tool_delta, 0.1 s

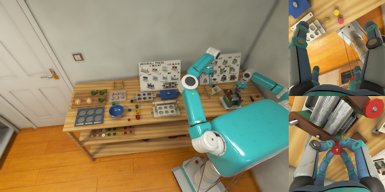R 818 1086 961, -2 100 1, 5 0 100, 17, tips 0 -14 123, 15 0 122, 0 16 123, -16 0 122. L 406 793 833, 0 100 0, 94 0 35, 126, tips 0 73 123, 73 0 123, 0 -73 123, -73 0 123. Base. Camera 1211, -3 76 65, 100 4 0

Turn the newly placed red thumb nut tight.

R499502500500500556485t500522486i471500480m500468478r528500481 L500500500
